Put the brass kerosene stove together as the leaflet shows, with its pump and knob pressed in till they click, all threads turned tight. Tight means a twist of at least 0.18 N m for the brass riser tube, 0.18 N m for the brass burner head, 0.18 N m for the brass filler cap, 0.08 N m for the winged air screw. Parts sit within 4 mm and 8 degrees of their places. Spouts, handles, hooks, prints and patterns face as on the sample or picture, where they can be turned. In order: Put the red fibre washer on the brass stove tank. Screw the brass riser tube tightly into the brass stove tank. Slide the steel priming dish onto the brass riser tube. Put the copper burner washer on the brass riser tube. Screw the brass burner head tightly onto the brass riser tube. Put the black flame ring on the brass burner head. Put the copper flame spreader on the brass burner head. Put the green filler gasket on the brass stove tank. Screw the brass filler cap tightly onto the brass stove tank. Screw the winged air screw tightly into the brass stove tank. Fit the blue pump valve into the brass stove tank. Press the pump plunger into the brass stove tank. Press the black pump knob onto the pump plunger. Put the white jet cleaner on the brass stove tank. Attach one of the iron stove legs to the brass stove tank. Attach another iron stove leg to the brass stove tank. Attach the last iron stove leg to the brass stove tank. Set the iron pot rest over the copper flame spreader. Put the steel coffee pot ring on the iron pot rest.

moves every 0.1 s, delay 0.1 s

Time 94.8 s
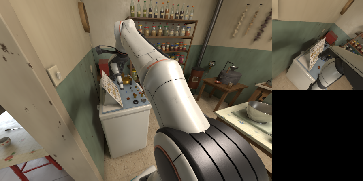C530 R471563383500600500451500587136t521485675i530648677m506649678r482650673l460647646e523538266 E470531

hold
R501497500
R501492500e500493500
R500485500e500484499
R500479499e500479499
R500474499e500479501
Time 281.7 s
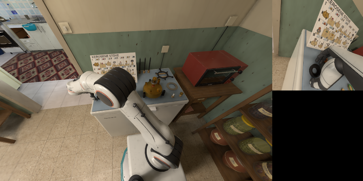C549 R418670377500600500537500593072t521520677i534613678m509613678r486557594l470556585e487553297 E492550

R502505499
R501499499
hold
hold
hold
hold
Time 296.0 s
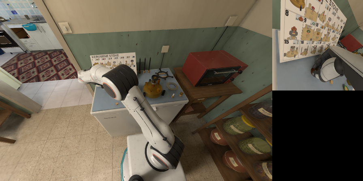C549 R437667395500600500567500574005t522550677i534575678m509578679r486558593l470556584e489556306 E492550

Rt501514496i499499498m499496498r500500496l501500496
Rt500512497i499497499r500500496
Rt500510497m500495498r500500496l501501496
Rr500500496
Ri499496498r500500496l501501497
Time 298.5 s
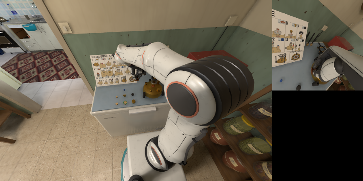C549 R509624393499600500567501574002t522554676i533576677m509578678r486560580l469559572e533531272 E492550

R547476499
R548479499
R546484499
R541490499
R532499499
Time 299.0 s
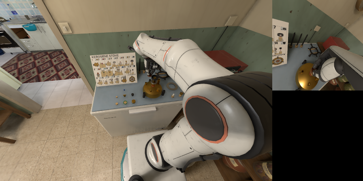C549 R534614392499600500568501574002t522554676i533576677m509578678r486560580l469559572e536531264 E492550

R521506499
R510509500
R503509500
R500506500
R500502500
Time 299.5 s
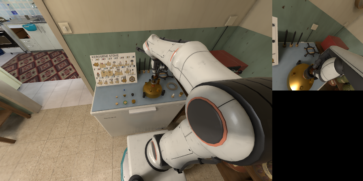C549 R542617392500600499568501573002t522554676i533576677m509578678r486560580l469559572e536531264 E492550

hold
Rt498509497i500498499r499501499
hold
hold
hold
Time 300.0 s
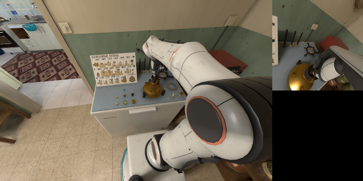C549 R542618392500600500568500573002t521554676i534576677m509579678r485561579l469559572e536531264 E492550

hold
R500500499
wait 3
R499500500
R498501500
R498502500m499493497r500501500
R500503500
R501505500
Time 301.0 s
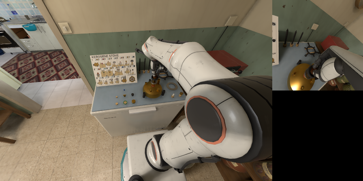C549 R541618392500600500568500573002t521554676i534576677m509578678r485561579l469559572e536531264 E492550

R501506499
R500505499
R500505500
R500504500
R500499499
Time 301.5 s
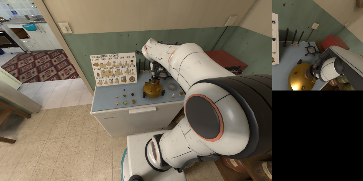C549 R541621393500600500568500573002t521554676i534576677m509578678r485561579l469559572e536531265 E492550

hold
hold
hold
hold
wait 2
R499500500t499505498i500499500m500495497
